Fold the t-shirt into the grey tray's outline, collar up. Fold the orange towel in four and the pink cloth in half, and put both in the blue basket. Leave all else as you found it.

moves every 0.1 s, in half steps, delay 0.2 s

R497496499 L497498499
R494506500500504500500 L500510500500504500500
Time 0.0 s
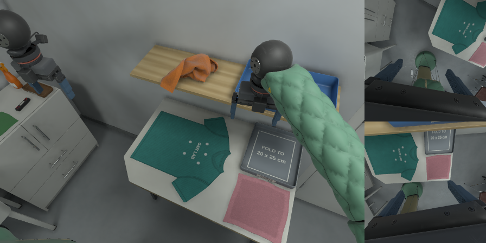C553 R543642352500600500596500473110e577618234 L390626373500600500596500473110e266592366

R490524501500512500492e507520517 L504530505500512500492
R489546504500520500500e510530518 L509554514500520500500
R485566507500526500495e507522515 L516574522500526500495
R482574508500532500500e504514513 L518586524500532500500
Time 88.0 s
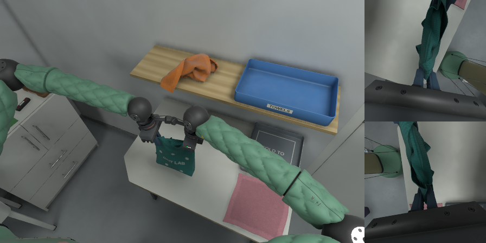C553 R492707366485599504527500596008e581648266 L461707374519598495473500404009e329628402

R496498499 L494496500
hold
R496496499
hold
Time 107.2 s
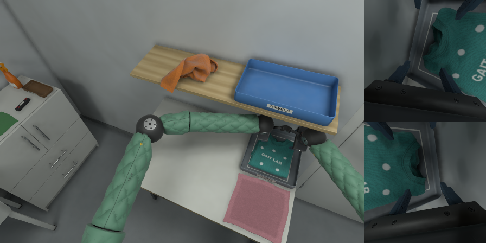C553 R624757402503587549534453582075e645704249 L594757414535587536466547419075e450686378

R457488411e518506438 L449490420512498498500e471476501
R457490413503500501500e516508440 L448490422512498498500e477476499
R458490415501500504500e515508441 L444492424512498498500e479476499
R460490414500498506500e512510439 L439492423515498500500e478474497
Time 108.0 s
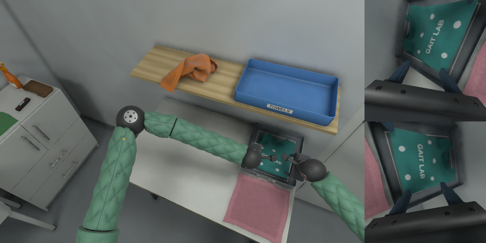C553 R608754366500585553536451579075e652704218 L573754382537576553471564429075e435670378

R458484423493494523500 L414486454521492506500
R454488422492492526496 L408486462523492505500
R448488424490490528500 L403488472523492505500e478472490
R443486428489490531496 L400490482521492506500e474474492
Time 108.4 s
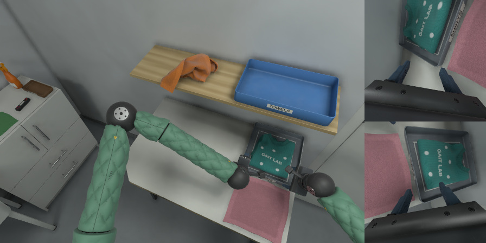C553 R600751348485585550540459582069e653706203 L555751370533568566472573438075e429662375

R444488438489490531500 L405490491520490504500e473482496
R452492448490492526500 L416490500518490503500e474488498
R462494462492494521500 L436494504512492505500e479494500
R473492475495494516500 L455496504509496503500e487496500
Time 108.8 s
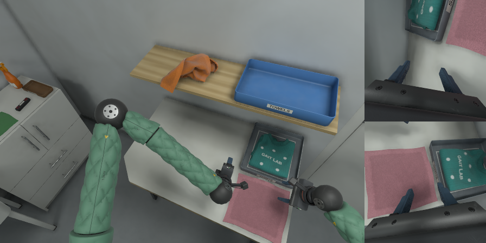C553 R590749334466584543542472587061e653708192 L536749365528558576472581448075e422655373

R484494488 L475498502
hold
L497496499500498500500
hold
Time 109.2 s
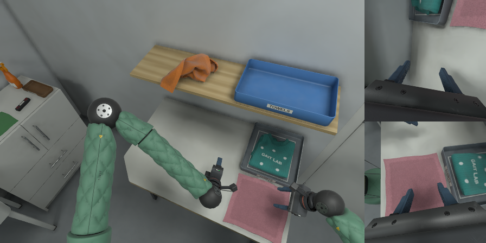C553 R583748327453580537541483590061e653710189 L524748366524552582473585455075e417653373

R497496499
R497492499 L497494499
R497486499e500486506 L497486499e505494503
R497478499e500476506 L498478501e506484504
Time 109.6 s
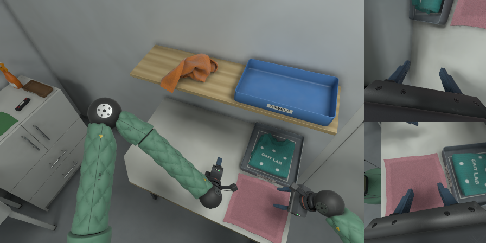C553 R583748327453580537541483590061e653710189 L524748366523552583473585454075e418653373

R497468499e501472508 L497470499e506478504
R497464499e501468508 L497464499e506474504
R497456499e501462508 L497456499e505466503
R497448499e501458508 L497450499e503462501
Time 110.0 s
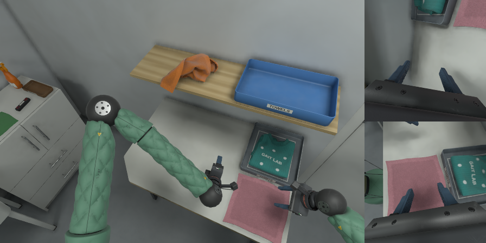C553 R583744327453580537541483590061e653705189 L524744366523552583473585454075e418649373

R497446499e501460508 L497448499e500462500
R497454499e501464508 L497454499e503466501
R497460499e501466508 L497458499e505468503
R497462499e501464508 L498462501e506470504
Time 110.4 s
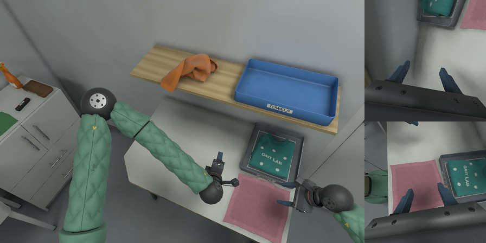C553 R583734327453580537541483590061e653696189 L524734366523552583473585454075e417640372

R497460499e501464508 L497460499e506470504
R497458499e501464508 L497460499e506468504
R497458499e501462510 L497458499e505466503
R496458499e501462510 L497458499e505466503
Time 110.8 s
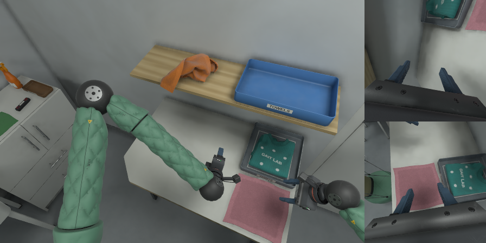C553 R583725327453580537541483590061e653688189 L524725366523552583473585454075e417631372

R496458499e501464510 L497460499e506468504
R497456499e501462508 L496458499e506466504
R497452499e501458508 L497454499e505462503
R497456499e501462508 L497456499e505466503
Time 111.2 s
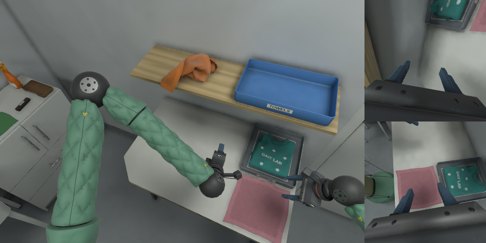C553 R583717327453580537541483590061e653679189 L524717366523552583473585454075e417623372

R497458499e501464510 L497458499e506468504
R497456499e501460510 L497456499e506466504
R497456499e501458508 L497458499e508466504
R496456499e501462510 L496458499e505466503
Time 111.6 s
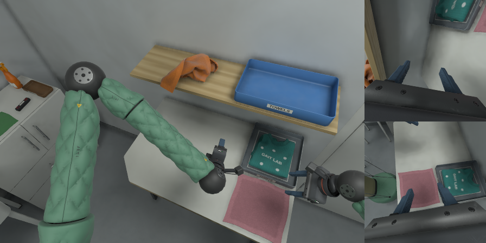C553 R583707327453580537541483590061e653670189 L524707366523552583473585454075e417613372

R496456499e501462510 L497458499e505466503
R497460499e501464510 L497458499e505468503
R497462499e501466508 L497462499e506470504
R497460499e501464510 L497460499e506468504
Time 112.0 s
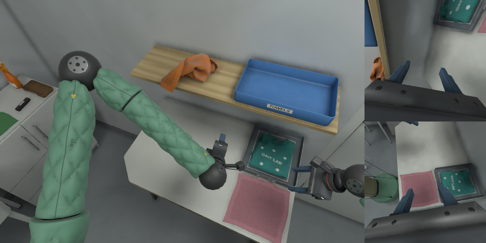C553 R583699327453580537541483590061e653661189 L524699366523552583473585454075e417604372

R497458499e501462510 L497458499e506468504
R497456499e501460510 L497458499e506466504
R496456499e501462510 L495458497e505466503
R496458499e501464510 L495458497e505468503
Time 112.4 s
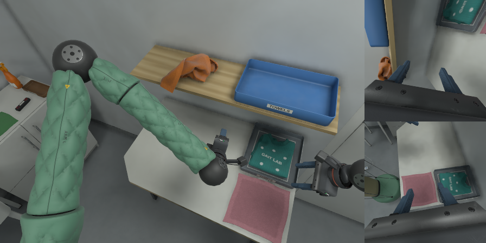C553 R583690327453580537541483590061e653652189 L524690366523552583473585454075e417596372

R497458499e501464510 L497458499e505468503
R497460499e501466508 L497460499e508470504
R497458499e501462510 L497458499e506468504
R495458497e501462510 L497460499e508468504
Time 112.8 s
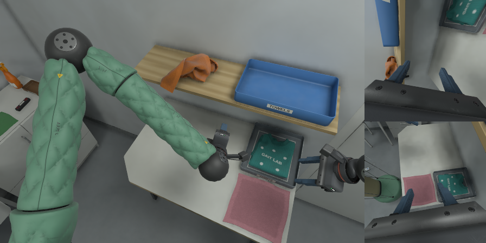C553 R583681327453580537541483590061e653644189 L524681366523552583473585454075e417587372

R496464499e501464510 L496466499e510470505
R497472499e501466510 L497470499e513474506
R497480499e501476510 L497480499e510486505
R497486499 L497490499e504498505
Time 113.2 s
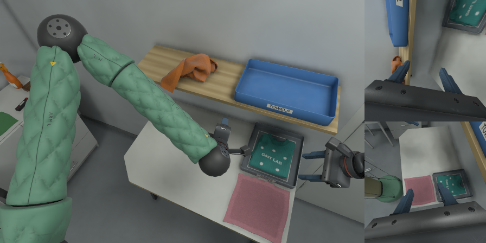C553 R583673327453580537541483590061e653635189 L524673366523552583473585454075e417579372

hold
hold
hold
L479496507500498500500
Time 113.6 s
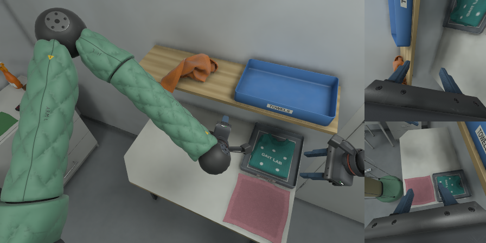C553 R583671327453580537541483590061e653632188 L524671366523552582473585454075e417576373

L459496517502496499500
L439496532502494499500e447506505
L426498545503492497503e432510505
L422498550503492497500e423512504
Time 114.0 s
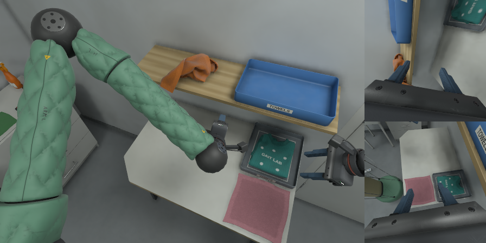C553 R583671327453580537541483590061e653632188 L520671368522551583474585454075e413576373

L422500550503492497500e425516501
L427500553505490496500e418544512
L427502555505488496503e411566516
L428504557504488494500e415560509
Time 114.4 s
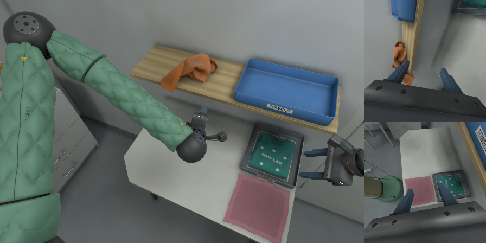C553 R583671327453580537541483590061e653632188 L504671379518549585479587455078e395578373

L431502560506488494500e414570507
L436502561508488493500e423566504
L438506562508488491503e430562499
L446504560508488491500e442552498
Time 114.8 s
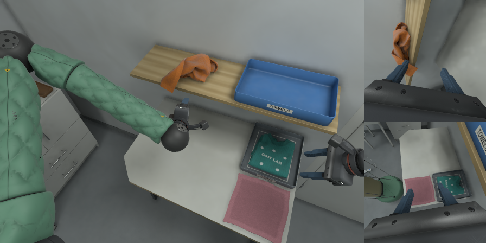C553 R583671327453580537541483590061e653632188 L489672392512545588486589457081e373591375

L452506553506490494500e451550497
R497498499 L464504543506492494500e466540498
L472504532504494494500
L486498515
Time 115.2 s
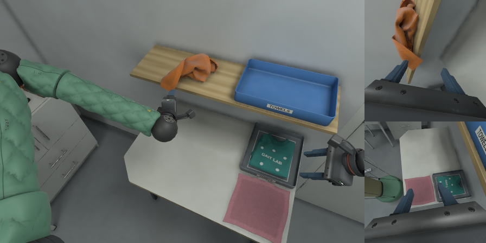C553 R583671327453580537541483590061e653632188 L477674405507540591495592460084e358603374

hold
hold
hold
L497498499
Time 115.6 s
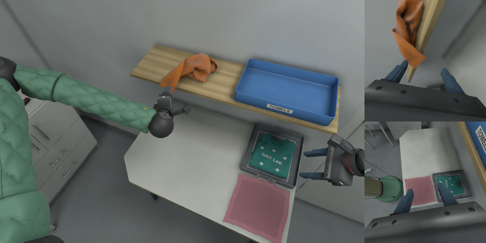C553 R583671327453580537541483590061e653632188 L474675410505538592498592462084e354606373

hold
hold
L497500499
hold
hold
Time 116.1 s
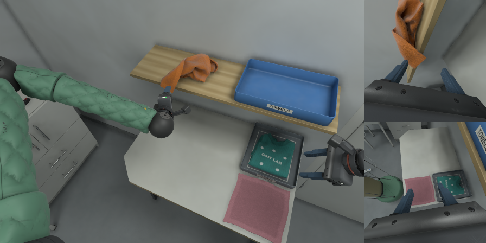C553 R583671327453580537541483590061e653632188 L474675410505538592498593462084e355606373

L497496499
hold
L497496503502500499505
L499496511506502500500
L500494521510502499513
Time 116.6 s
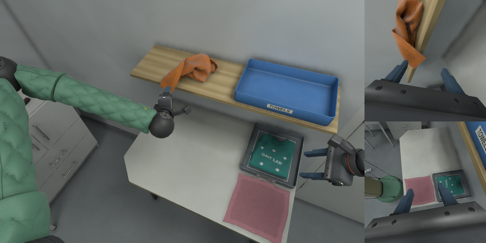C553 R583671327453580537541483590061e653632188 L474675410505538592498593462084e355606373

L502492531515504500500e496532508
L502490539516504499503e494542508
L500490546516502497500
L500488544514502498500
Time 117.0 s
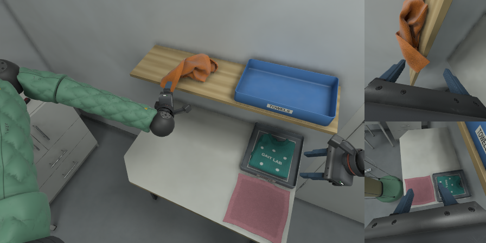C553 R583671327453580537541483590061e653632188 L475674416507530595497595470101e354609373

L500488540512502498500
L500488532510502499500
L499490523508500499500
L498490513504500499488
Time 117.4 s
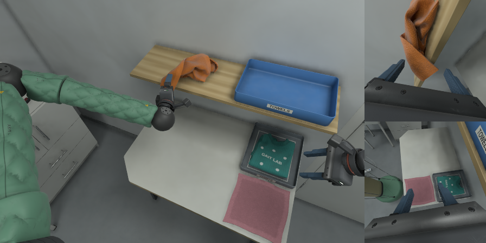C553 R583671327453580537541483590061e653632188 L476672425509521597498598479100e353613374

L497484505e511494503
L497482497500500500474e509490501
L496488489e511494503
L494492487500500500486e505500503
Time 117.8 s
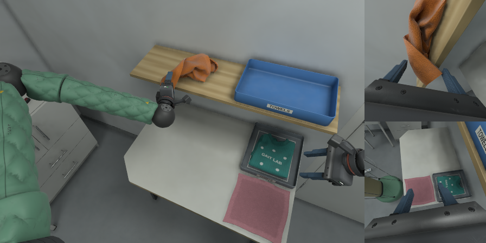C553 R583671327453580537541483590061e653632188 L476669428509518598499598483079e353612374

L494490489
L495490491500500500486
L496490495
L496494501500500500486
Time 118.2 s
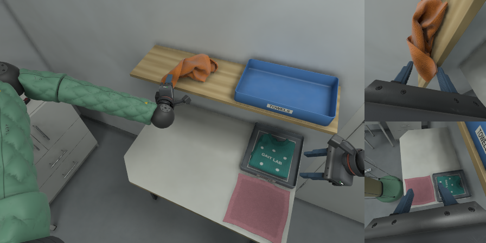C553 R583671327453580537541483590061e653632188 L476668426509518598498598482051e353611373

L496502508
L497506509500500500486
L497510505
L496512501500500500482
